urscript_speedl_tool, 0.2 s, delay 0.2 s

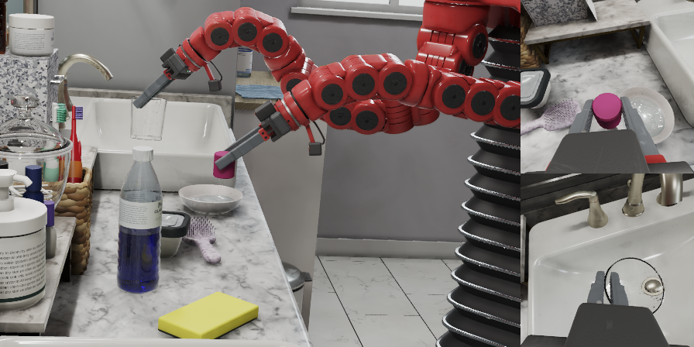R -236 344 1862, -69 71 8, 26 15 95, 8. L -41 384 1554, -78 63 -1, -1 0 100, 38. Camera 1400, 2 25 97, 100 -7 0

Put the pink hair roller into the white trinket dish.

speedl(in_tool([-0.088, 0.039, 0.133, -0.06, -0.02, -0.08]), a=5) # right
rq_move(254) # right
speedl(in_tool([-0.011, 0.065, 0.048, -0.12, 0.00, 0.09]), a=5) # left
rq_move(149) # left
